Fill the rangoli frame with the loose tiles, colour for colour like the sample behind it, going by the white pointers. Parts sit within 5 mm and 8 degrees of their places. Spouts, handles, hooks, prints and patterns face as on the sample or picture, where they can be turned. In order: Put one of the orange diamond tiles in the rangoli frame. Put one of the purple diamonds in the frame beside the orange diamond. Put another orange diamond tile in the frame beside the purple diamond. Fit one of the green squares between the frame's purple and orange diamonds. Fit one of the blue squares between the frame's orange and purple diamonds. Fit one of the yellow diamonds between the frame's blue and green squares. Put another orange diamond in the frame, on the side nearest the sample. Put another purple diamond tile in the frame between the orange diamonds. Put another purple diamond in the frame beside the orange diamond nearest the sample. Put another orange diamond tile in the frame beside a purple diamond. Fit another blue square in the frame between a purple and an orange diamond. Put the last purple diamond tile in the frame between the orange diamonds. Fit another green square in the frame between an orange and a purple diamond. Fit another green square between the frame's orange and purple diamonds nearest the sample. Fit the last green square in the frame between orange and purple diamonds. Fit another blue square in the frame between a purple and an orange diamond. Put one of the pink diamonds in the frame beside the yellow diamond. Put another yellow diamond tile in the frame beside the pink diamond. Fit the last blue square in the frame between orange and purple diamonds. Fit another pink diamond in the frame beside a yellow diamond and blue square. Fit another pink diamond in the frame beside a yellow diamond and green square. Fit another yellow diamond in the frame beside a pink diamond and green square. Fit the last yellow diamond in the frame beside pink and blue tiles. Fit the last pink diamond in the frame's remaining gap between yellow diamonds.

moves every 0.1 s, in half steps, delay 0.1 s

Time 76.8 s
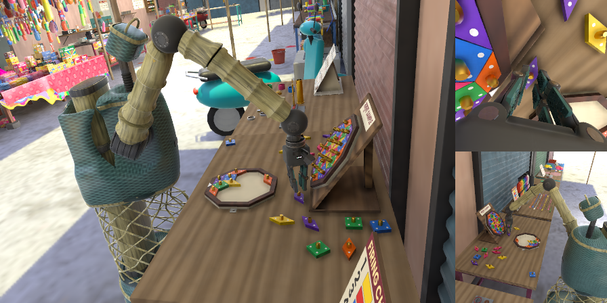C524 R537662517500600500401500483018e451526541

hold
hold
hold
R498504504
R498510508
R499516506
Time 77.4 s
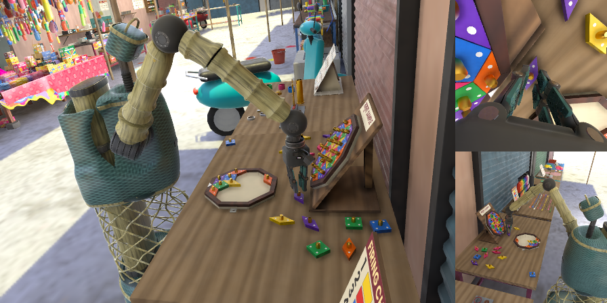C524 R537663518500600500401500483018e452526541

R499520502
R500520500
R500516500e506510489
R499508502
hold
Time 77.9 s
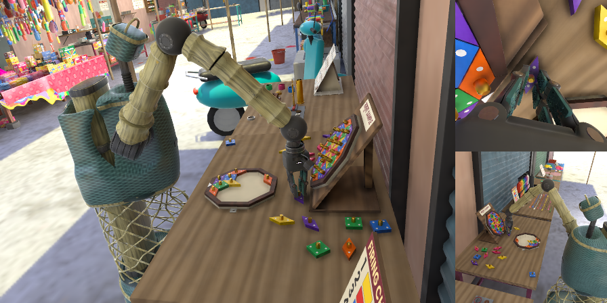C524 R537668518500600500401500483018e453528540

hold
R500500500500500500482
R500500500
hold
hold
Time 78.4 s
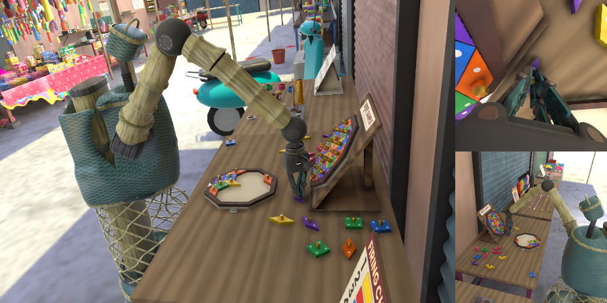C524 R537668518500600500401500483006e453528540

hold
hold
R500480500
R498460504500498500500
R489448517500492500500
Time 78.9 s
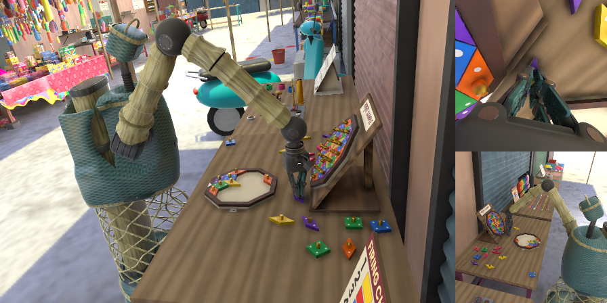C524 R537666518500600500401500483006e451526541

R478450533500484500500
R463464553502474501500
R452478569501468503500
R443490578499468502500e458470516
R440496584500468500500e458472514
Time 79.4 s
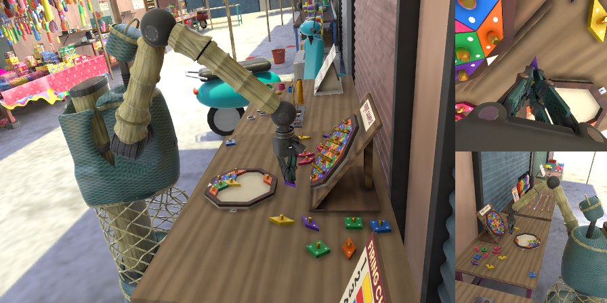C524 R528656531500600500407500462006e440517545

R439498585502466501500e460474515
R438500587502466501500e464476517
R440500588502468501500e466478518
R441498586502468501500e466480516
R446500576502468501500e474486511
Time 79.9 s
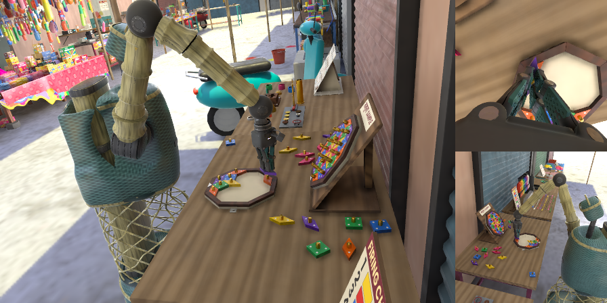C524 R511656555500600499424500436006e429510551

R456506562502470501500e481490506
R470516543502476501500e497500501
R481524526502484501500e510506498
R492522511e515506497
R498518504500498500500e514506499
